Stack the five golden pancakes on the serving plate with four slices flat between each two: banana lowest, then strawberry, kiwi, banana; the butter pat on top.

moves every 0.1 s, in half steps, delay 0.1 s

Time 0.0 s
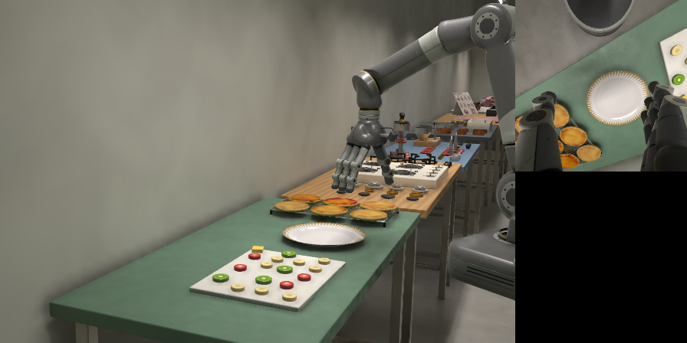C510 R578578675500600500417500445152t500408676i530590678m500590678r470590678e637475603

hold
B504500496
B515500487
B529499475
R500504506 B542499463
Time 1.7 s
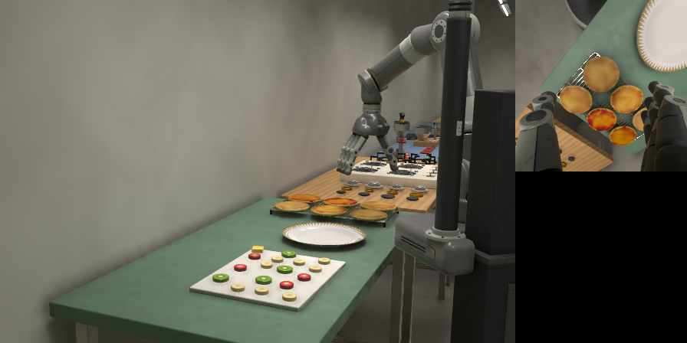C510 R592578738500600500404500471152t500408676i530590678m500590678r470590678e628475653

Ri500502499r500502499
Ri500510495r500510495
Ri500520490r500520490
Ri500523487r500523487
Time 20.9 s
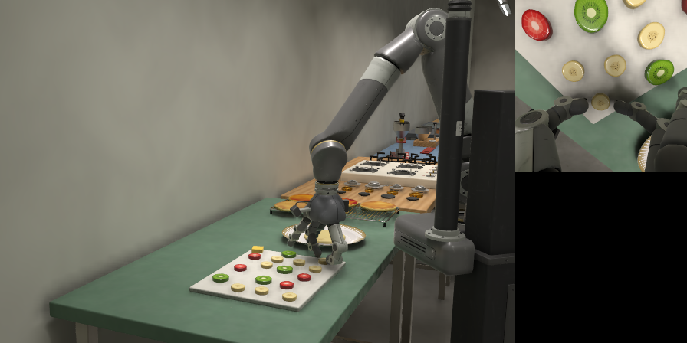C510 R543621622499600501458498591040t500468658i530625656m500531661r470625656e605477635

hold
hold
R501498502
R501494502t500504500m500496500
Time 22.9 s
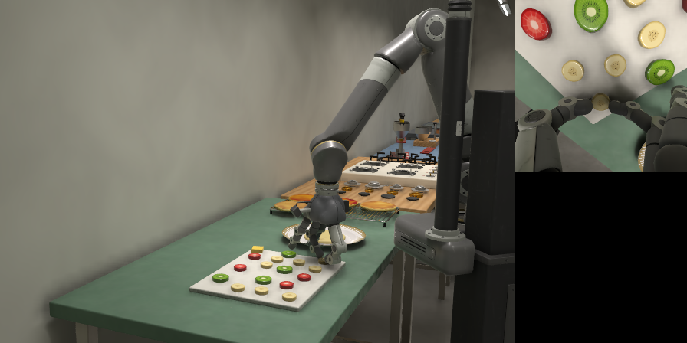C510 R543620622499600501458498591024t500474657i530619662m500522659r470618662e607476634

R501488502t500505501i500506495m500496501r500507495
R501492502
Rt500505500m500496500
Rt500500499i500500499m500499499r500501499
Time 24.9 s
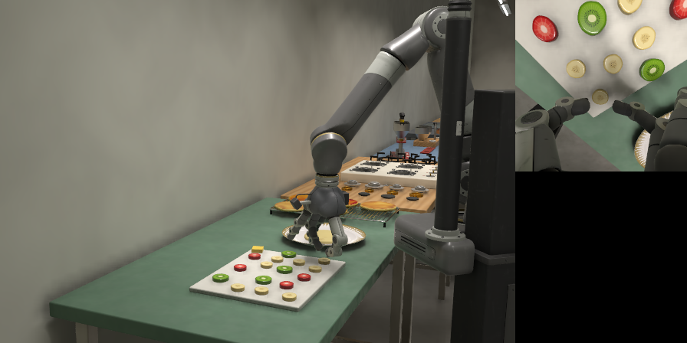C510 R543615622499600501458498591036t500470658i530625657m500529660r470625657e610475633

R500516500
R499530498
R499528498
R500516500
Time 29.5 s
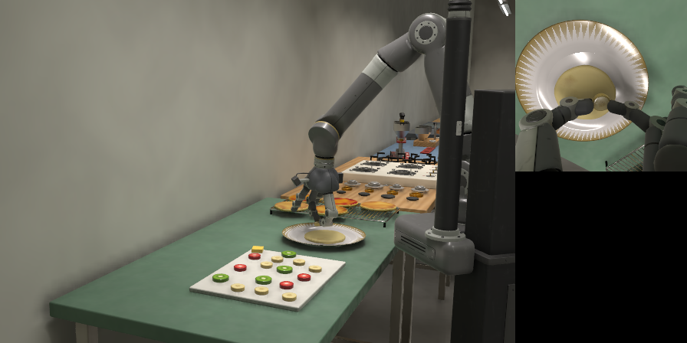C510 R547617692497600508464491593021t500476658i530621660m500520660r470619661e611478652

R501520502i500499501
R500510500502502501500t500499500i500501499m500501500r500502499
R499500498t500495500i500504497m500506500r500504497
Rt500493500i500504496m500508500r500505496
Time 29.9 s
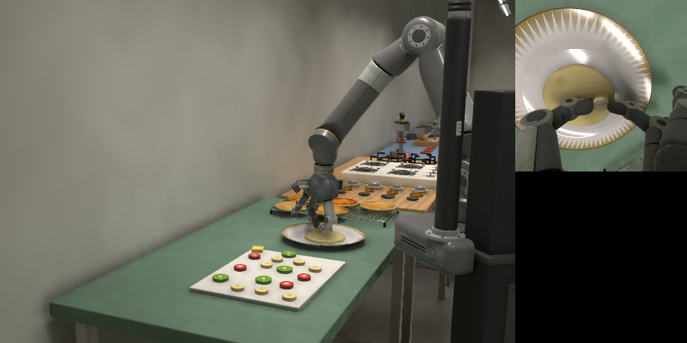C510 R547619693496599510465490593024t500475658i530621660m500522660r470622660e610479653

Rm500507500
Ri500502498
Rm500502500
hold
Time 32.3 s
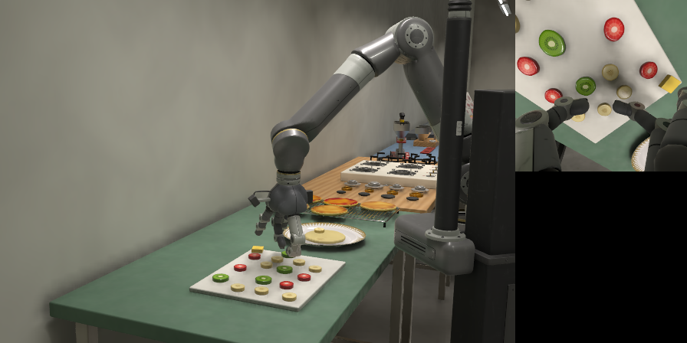C510 R515612605499600505468495595037t500469658i530625657m500529660r470625657e590483631

R464500404496502501500
R463500407
R463502409498500499500
R466504410
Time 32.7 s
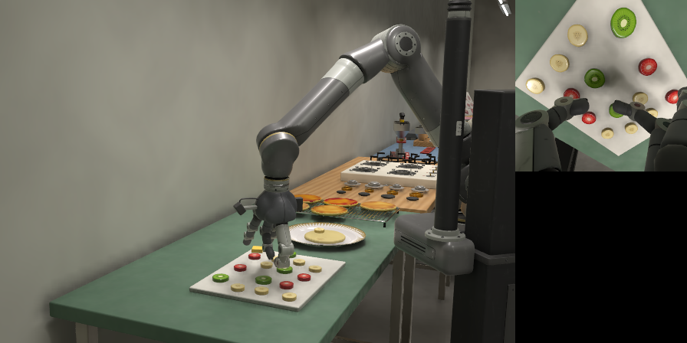C510 R507612584500600503469497595037t500469658i530625657m500529660r470625657e581489624

R469508421498502501500
R474514432
R482514451e473524487
R489512468496500501500e482516495
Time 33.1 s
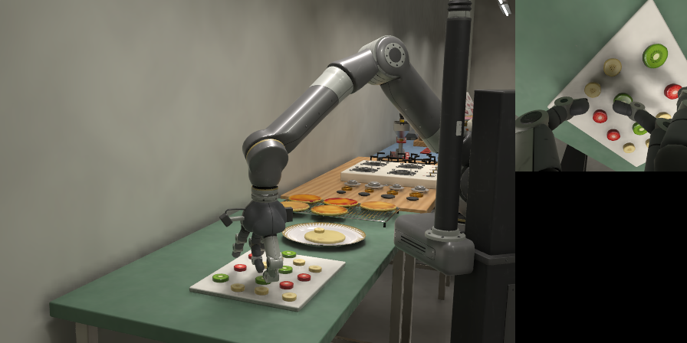C510 R502615571500600503470497595037t500469658i530625657m500529660r470625657e573495618

R494508485e493508496
Re498502499
hold
hold
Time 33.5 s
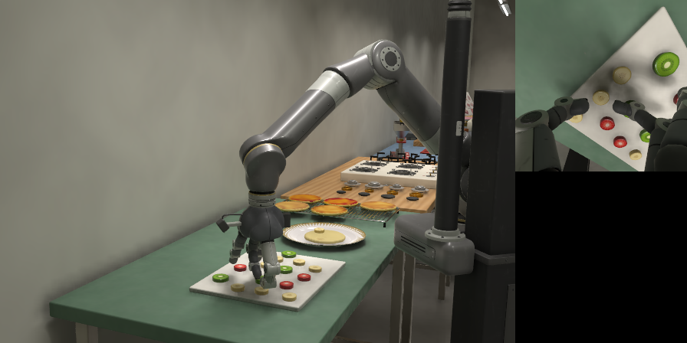C510 R502616569500600501470499595037t500469658i530625657m500529660r470625657e571496617

R501512502
R500526500
R500526500
R501516502
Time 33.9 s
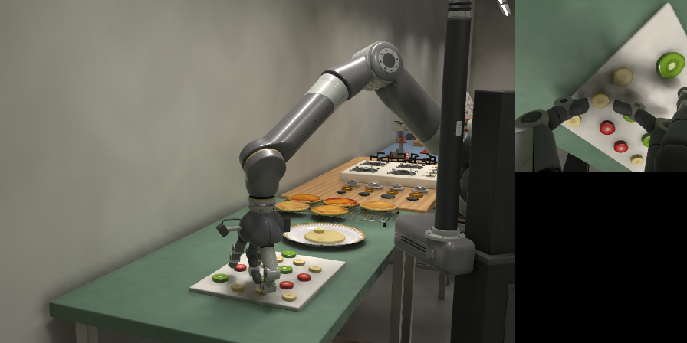C510 R501620569500600501470499595037t500469658i530625657m500529660r470625657e570498617

R501508502
R500504500
hold
hold
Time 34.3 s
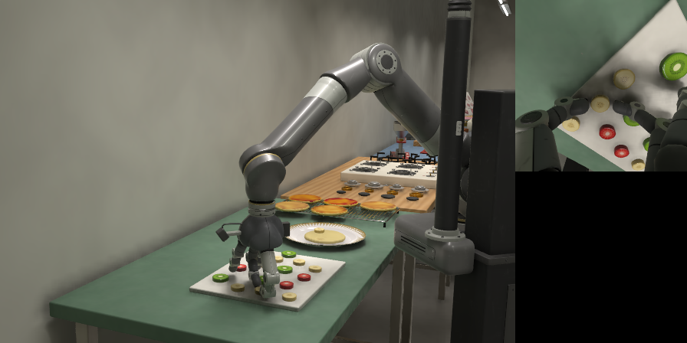C510 R501621569500600501470499595037t500469658i530625657m500529660r470625657e569498617

Rt500510500m500491500
Rt500502500i500499501m500498499r500499500
Rt500502500i500497503m500499499r500498502
Rt500503500i500500501m500495500r500501499
Rt500503500m500495500r500503497
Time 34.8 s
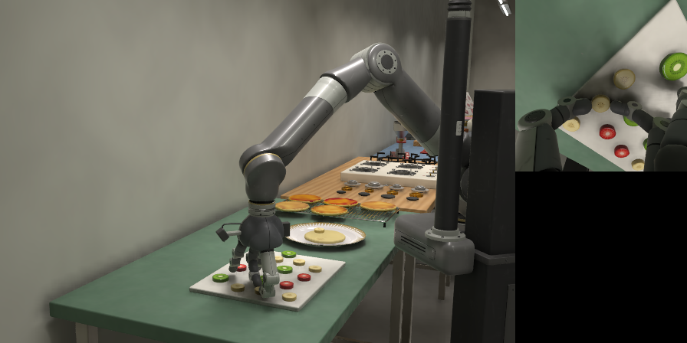C510 R501621569500600501470499595028t500473658i530624658m500525660r470622660e569498617

Rt500504500i500501499
Rt500504500m500495500
hold
Rt500504500
Rt500500499m500498499
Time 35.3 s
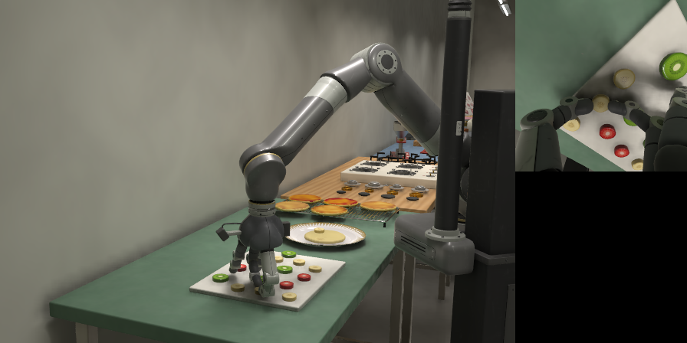C510 R501621569500600501470499595021t500476659i530622659m500520661r470621660e569498617

Rt500501498i500501499m500497498r500502498
Ri500500499r500501499
Ri500499500
Rr500502499
hold
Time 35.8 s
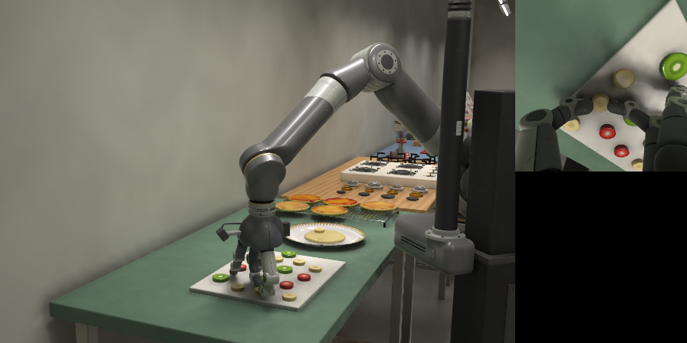C510 R501621569500600501470499595021t500476658i530616664m500520660r470619662e569498617

hold
Rt500501500r500499501
R500498500r500498502
R500496500
R502494499r500501499
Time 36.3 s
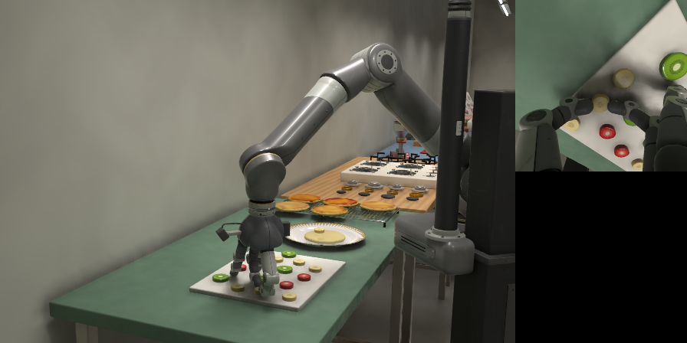C510 R501621569500600501470499595021t500476658i530615665m500520660r470620661e569498617

R502492499i500506495
R501490502m500498500
R501482504
R505474509
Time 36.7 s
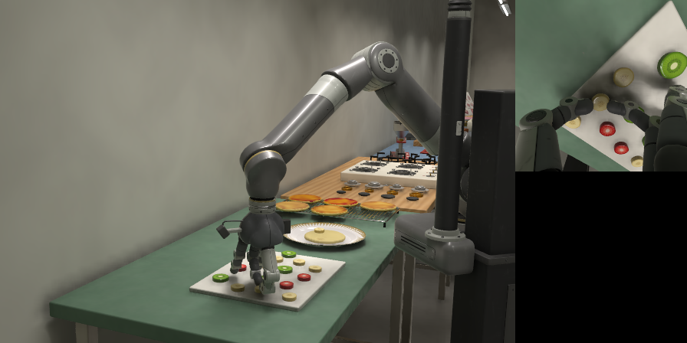C510 R501619569500600501470499595020t500476658i530618663m500519660r470619662e571497617

R518468534502498501500r500503497
R531468564
R543480584502500499500
R547494593502500499500
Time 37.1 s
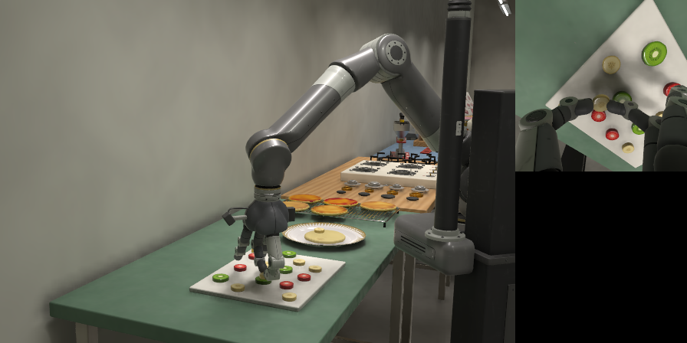C510 R508612582499600503470497595020t500476658i530618663m500519660r470617664e580489623

R548500594502498499500
R549500598504498499500
R549500598
R548500596502498499500
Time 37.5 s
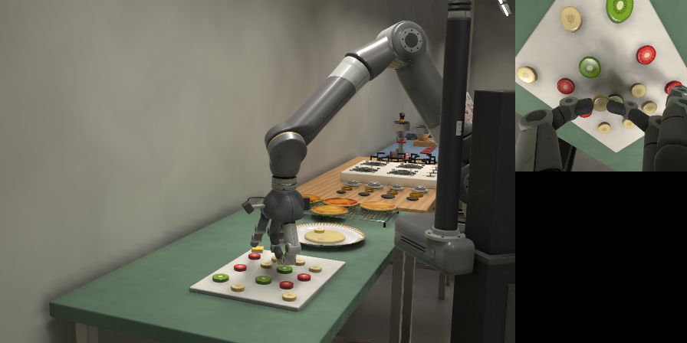C510 R517612601498600504468496595020t500476658i530618663m500519660r470617664e591482630

R548500596502498501500
R548498596
R548498596504500499500
R548500596
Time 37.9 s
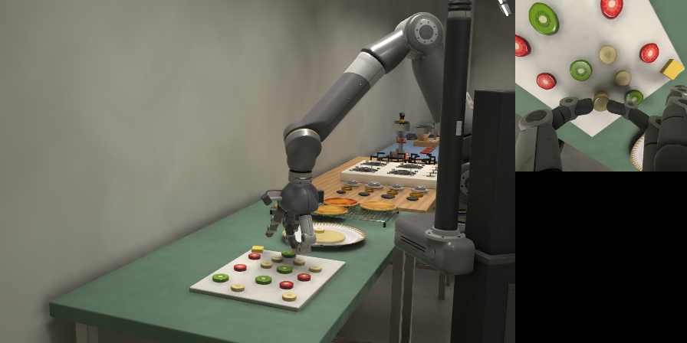C510 R527612623497600505468495594020t500476658i530618663m500519660r470617664e603477634

R548500596502498499500
R548500596502498499500
R548500596504500499500
R548500596504500499500
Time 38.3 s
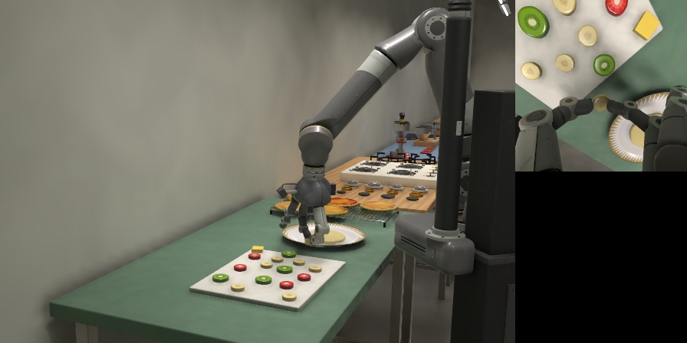C510 R539612647497600507467493594020t500476658i530618663m500519660r470617664e612475637

R548500596504498501500
R548500596
R548500596
R548500596502498499500
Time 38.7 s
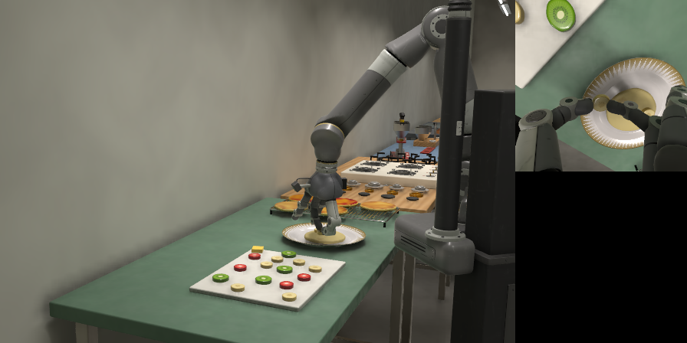C510 R548612667497600508466492594020t500476658i530618663m500519660r470617664e617474639

R545502591
R540508580504500501500
R526522553
R514530527502500499500
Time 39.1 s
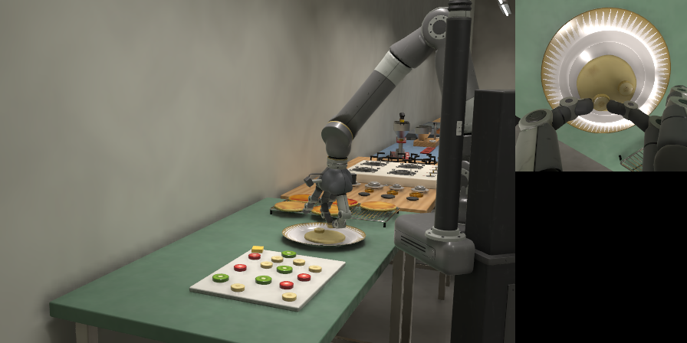C510 R558615686496600509465490593020t500476658i530618663m500519660r470617664e618474644

R505528511
R501520502i500505496
Rt500499500m500501500
Rt500496500i500505496m500506500r500509492
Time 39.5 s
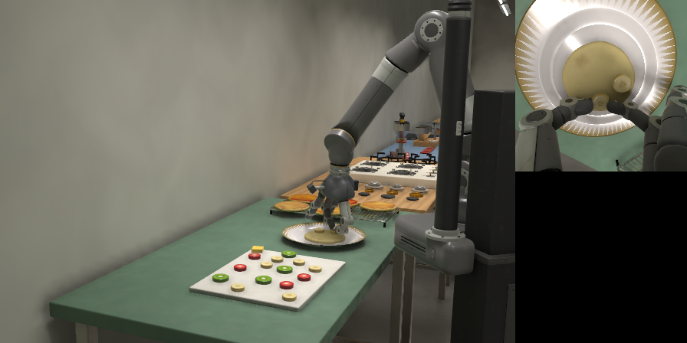C510 R558619688496599509465490593020t500476658i530621661m500519660r470617664e615476647

R502498499t500493500i500504496m500510500
hold
hold
hold
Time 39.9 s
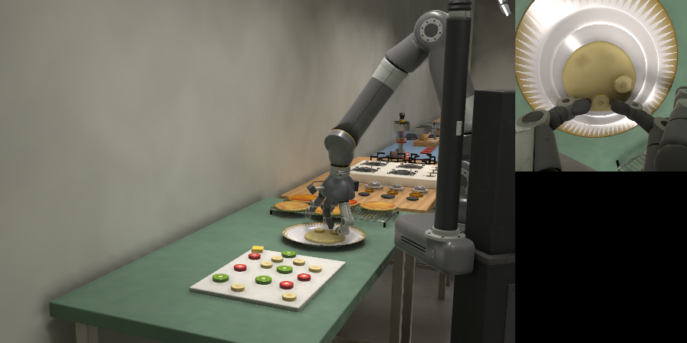C510 R558619688496599510465490593036t500469658i530624657m500529660r470623659e615475647

R500498500
R499488498500498500500
R496476493500494500500
R482468472500490500500
